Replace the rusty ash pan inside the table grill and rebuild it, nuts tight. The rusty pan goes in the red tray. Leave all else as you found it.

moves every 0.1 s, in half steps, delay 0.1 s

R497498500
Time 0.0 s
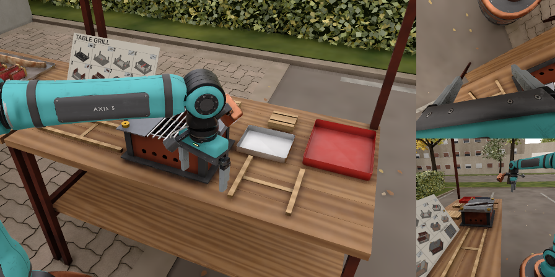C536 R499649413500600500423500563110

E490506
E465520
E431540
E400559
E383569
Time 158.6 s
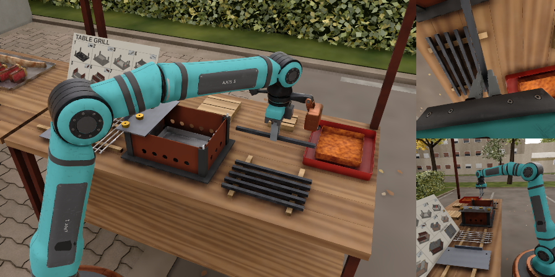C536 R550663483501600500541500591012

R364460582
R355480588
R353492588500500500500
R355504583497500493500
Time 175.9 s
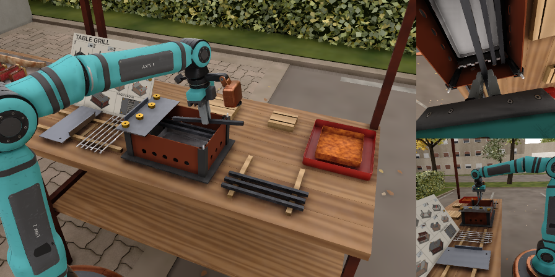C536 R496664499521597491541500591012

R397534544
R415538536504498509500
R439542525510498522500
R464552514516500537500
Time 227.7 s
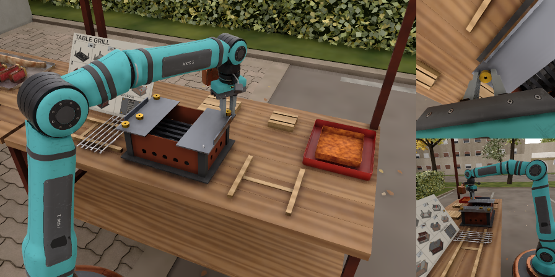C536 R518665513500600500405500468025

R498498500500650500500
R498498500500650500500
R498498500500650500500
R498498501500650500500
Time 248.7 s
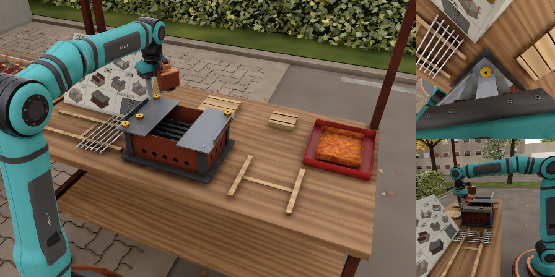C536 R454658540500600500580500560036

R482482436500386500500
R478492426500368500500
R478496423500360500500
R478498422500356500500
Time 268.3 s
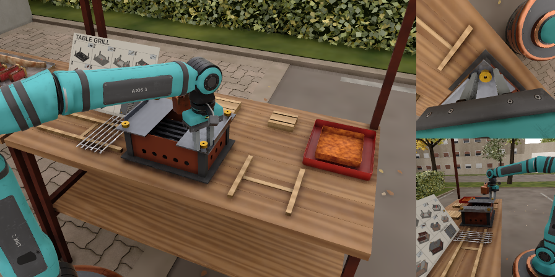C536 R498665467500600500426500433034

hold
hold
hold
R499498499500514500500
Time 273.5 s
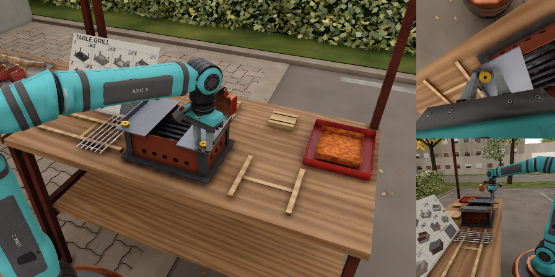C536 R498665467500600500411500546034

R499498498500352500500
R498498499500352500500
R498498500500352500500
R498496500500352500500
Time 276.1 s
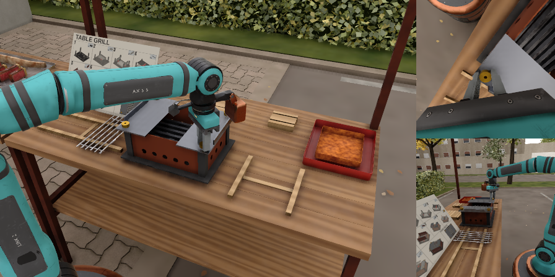C536 R498665467500600500474500597025

R498498500500650500500
R498498500500650500500
R498498501500650500500
R498498501500652500500
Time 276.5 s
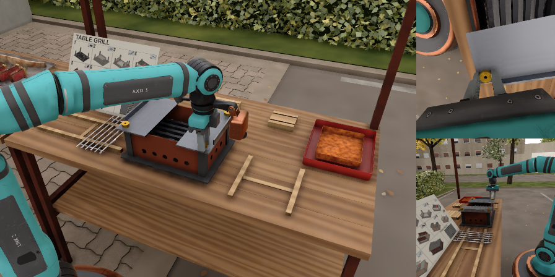C536 R498665467500600500553500585025

R497498500500652500500
R497498500500652500500
R497498501500650500500
R498498501500652500500
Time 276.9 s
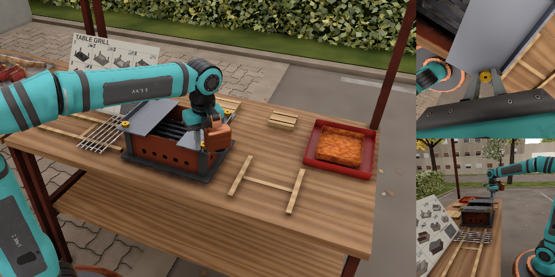C536 R498665467500600500598500518025

R498498500500646500500
R498498500500612502500
hold
R497498499501530502500
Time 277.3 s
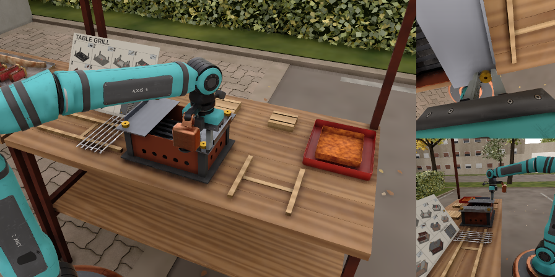C536 R498665467500600500586500448025

hold
hold
hold
R497498500500502500511
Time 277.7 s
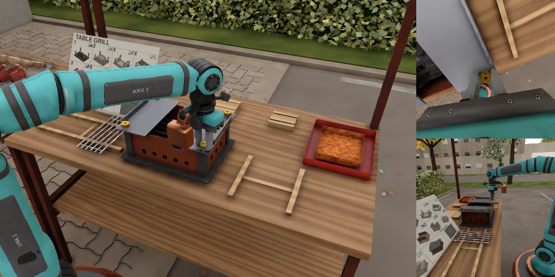C536 R498665467500600500582500442025

hold
hold
hold
R499486498
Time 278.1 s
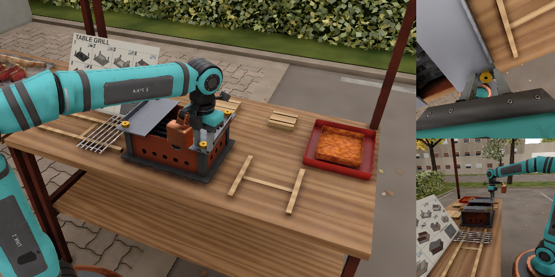C536 R498665467500600500581500442036

R499466498
R493448500500494500500
R483440504500484500500
R463448514500460500503
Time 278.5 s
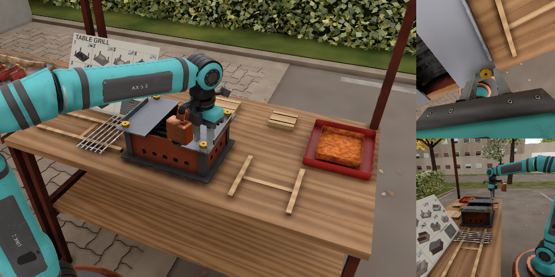C536 R497659467500600500583500444036

R436466527500428500500
R409482539500396500500
R388492548500374500500
R376496551502362499500
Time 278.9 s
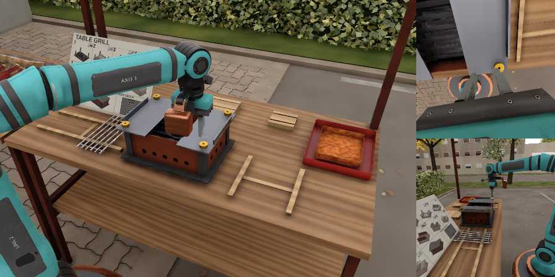C536 R486655472500600499599500488039

R372498552502356500500
R370498554502354500500
R369498554500352500500
R370498554500352500500
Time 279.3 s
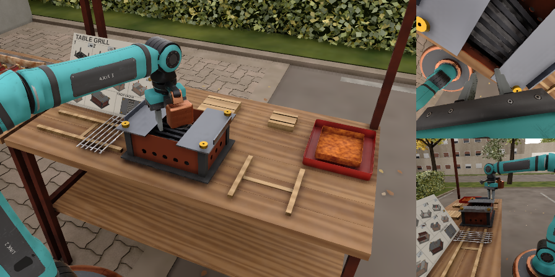C536 R466655481501600500579500562039

R371498554502352501500
R372498553501356502500
R376498552501360502500
R388498545501376502500
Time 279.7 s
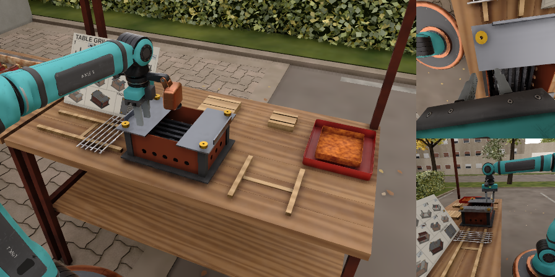C536 R446655489501600500511500599039

R413498535500402502500
R440498524502434502500
R467498511502464502500
hold
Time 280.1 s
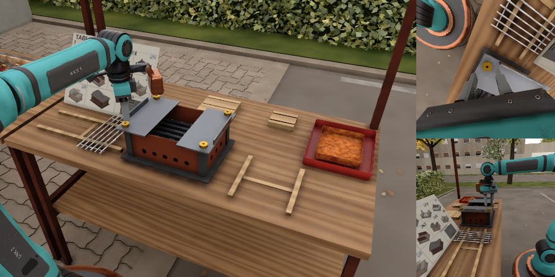C536 R434655494501600500466500594039

hold
hold
hold
R500518500500500500500
R500536500
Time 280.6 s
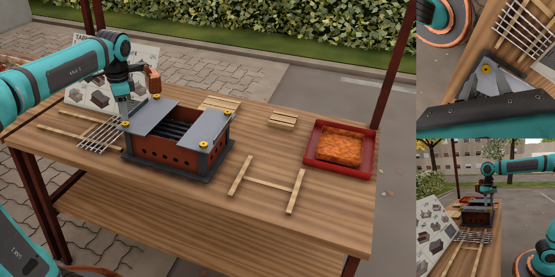C536 R434655495500600500464500593039

R500554500
R500556500
R499540497
R499522497500500500461
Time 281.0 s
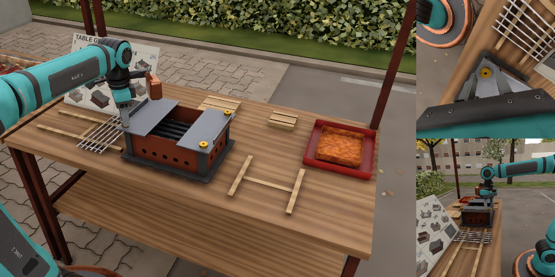C536 R434663495500600500464500593039

R499506497
hold
hold
R500500500500508500500
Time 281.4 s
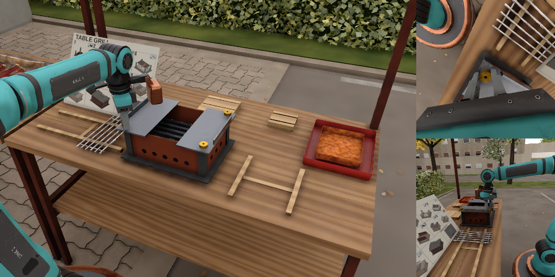C536 R434665495500600500464500593024

R500500500500546500500
R500500500500592500500
R500500500500630500500
R500498500500640498500
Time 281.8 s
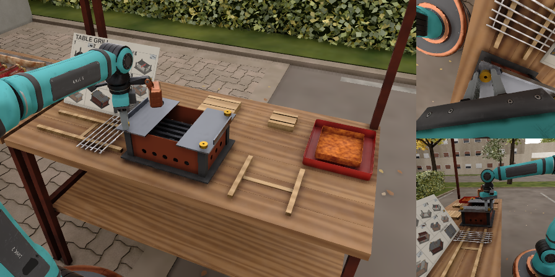C536 R434665495500600500499500600024

R500498498500608498500
hold
R497498499500528500500
hold
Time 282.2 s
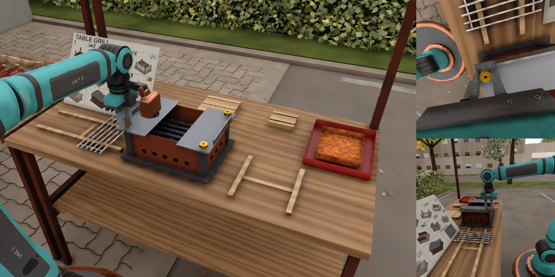C536 R434665495500600500543500590025

hold
hold
R500498500500502500511
hold
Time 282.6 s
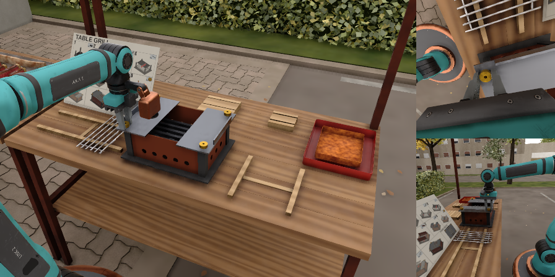C536 R434665495500600500544500590036

hold
R499498498
R498486496
R498464496
R495446503500490500500
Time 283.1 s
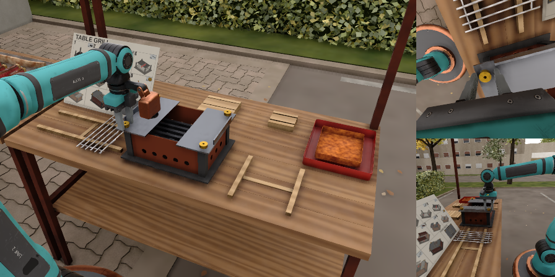C536 R434664495500600500545500589036

R488442513500472500500
R475454530500442500494
R459474549501404502500
R441498566501374502500
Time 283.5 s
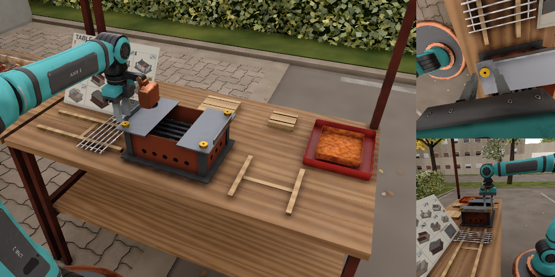C536 R432656497500600499528500596030

R429520579500356502500
R423548587502354500500
R420580592502364500500
R420606589502380501500
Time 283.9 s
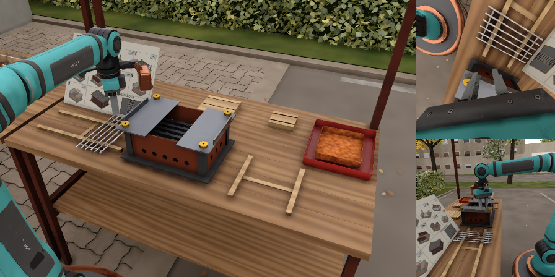C536 R421660510500600499455501589030

R423626586502398501500
R432622574501418501500
R447602558501438502500
R464570539501460502500
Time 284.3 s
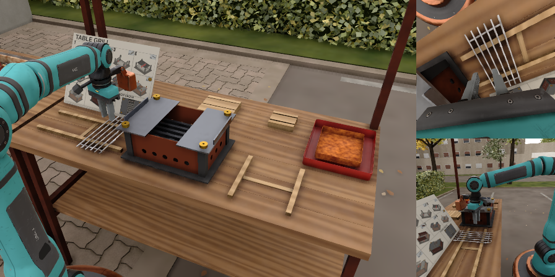C536 R410678523501600499414501552030

R481538520
hold
hold
hold
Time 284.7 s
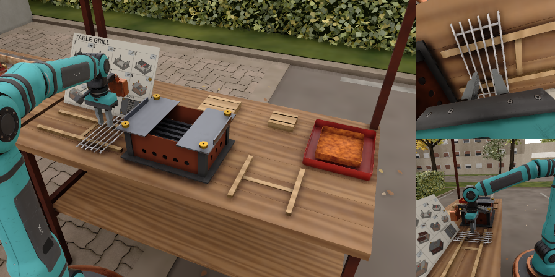C536 R406685527500600500408500540030

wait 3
R501498497
hold
hold
R501520497
R499542498
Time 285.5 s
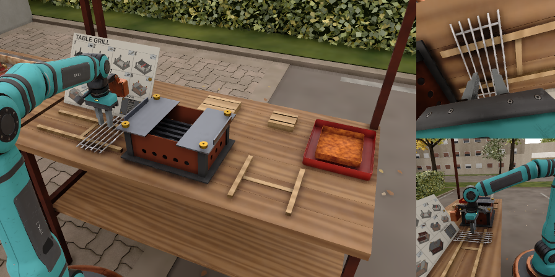C536 R407686527500600500409500540030

R499562498
R499564498
R498546496
R498524496
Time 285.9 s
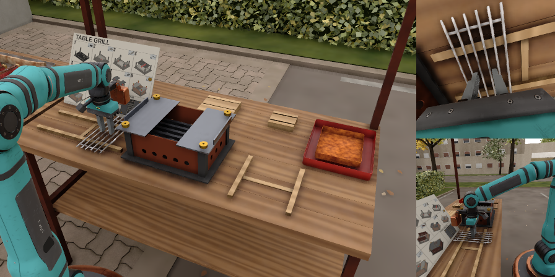C536 R406695527500600500409500540030

hold
R501500497
hold
R501498497500498500470
hold
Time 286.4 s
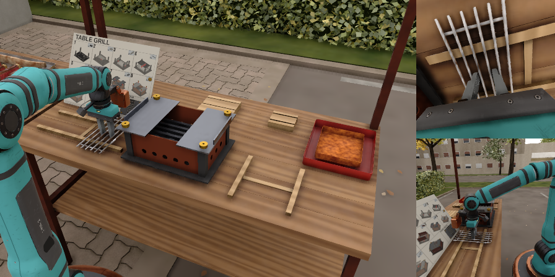C536 R406697527500600500409500540030

hold
hold
R499484498
R499464498
R499442498
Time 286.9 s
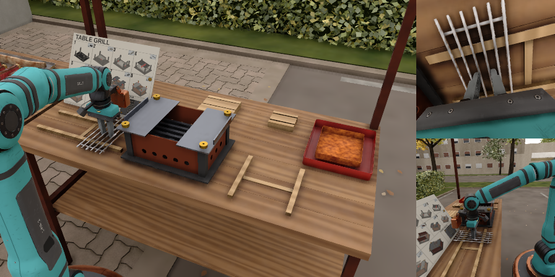C536 R406696527500600500408500540025

R501428497
R501434497
hold
hold
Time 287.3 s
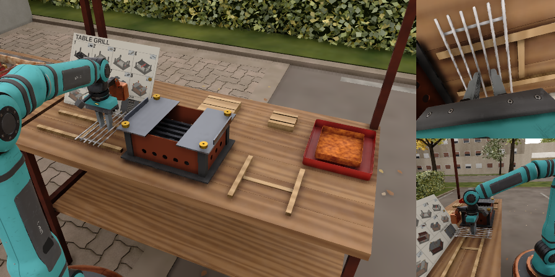C536 R406687527500600500408500540025

hold
hold
R501470497
R501440497
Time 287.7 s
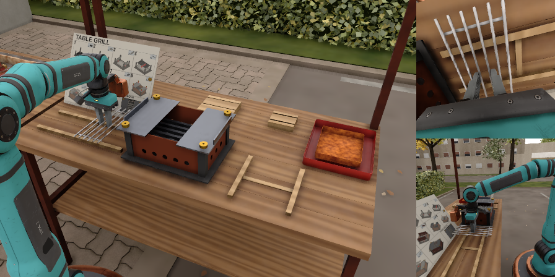C536 R406685527500600499408500540025

R501392497
R505362496
R522358490
R547378482
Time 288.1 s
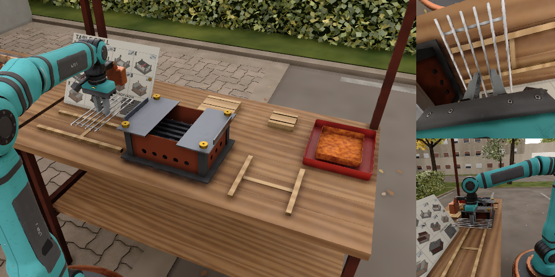C536 R407667527500600500408500540025

R587420469
R623454456
R651480446
R664492440
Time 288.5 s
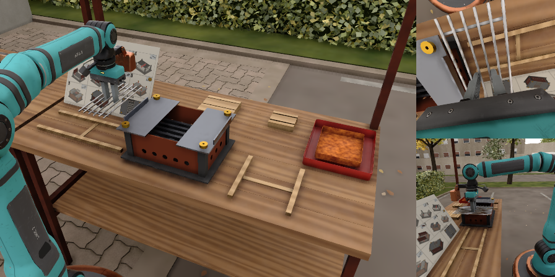C536 R423657522499600500408499540025

R667496439
R670496440
R670498440
R668500441
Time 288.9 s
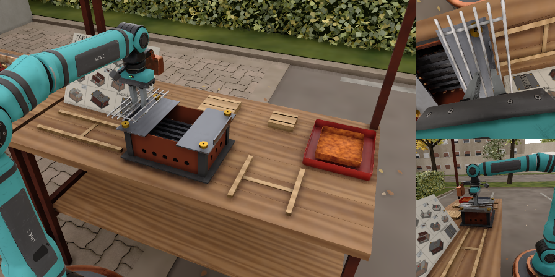C536 R450657513499600500408499540025

R656506444
R637516450
R600532463
R561546476
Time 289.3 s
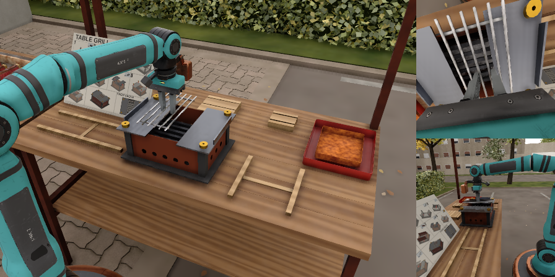C536 R472659505499600500408499540025

R529540487
hold
hold
hold
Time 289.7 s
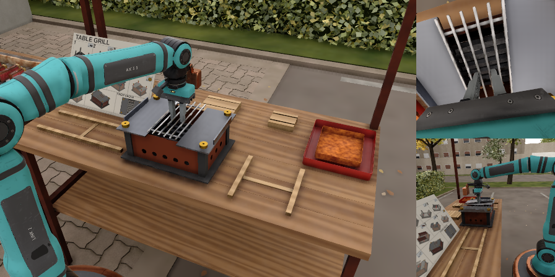C536 R476664503500600500408500540025

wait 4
R497498499
hold
hold
hold
R498504501502502499500
R498512501
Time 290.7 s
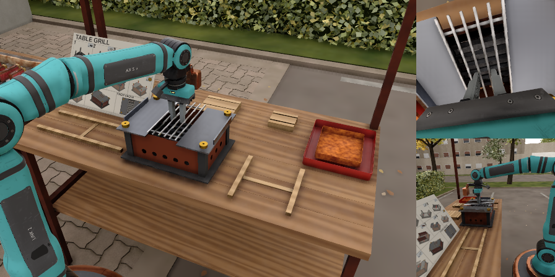C536 R476665504500600500408500540025

R497520499
R497520499
R499514498
hold
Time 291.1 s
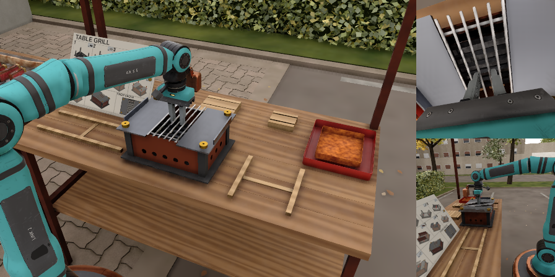C536 R476668504500600500409500540025

hold
hold
R499502498500500500510
R499502498500500500506
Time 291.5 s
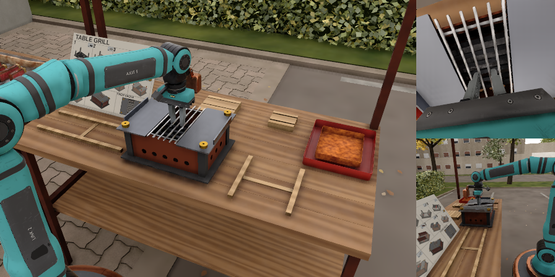C536 R476668504500600500409500540034

hold
hold
R499486498
R499464498
R498432496
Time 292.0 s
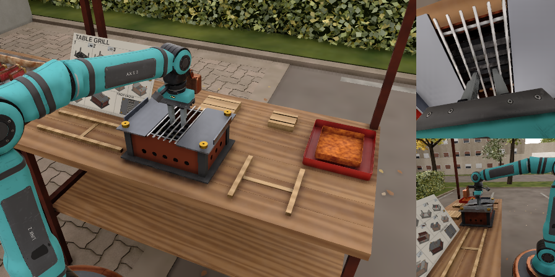C536 R476668504500600500409500540031

R494400492
R487380475500498500540
R477372449500498500540
R466372423500500500540
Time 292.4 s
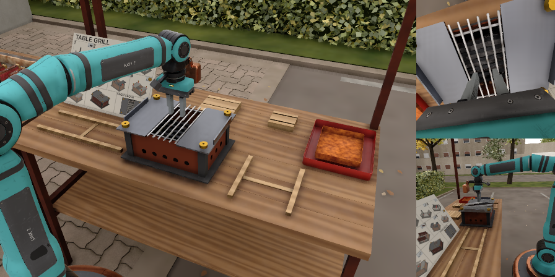C536 R475654502500600500408500540052

R459374405500500500540
R459388405500500500529
R465410419
R475438443
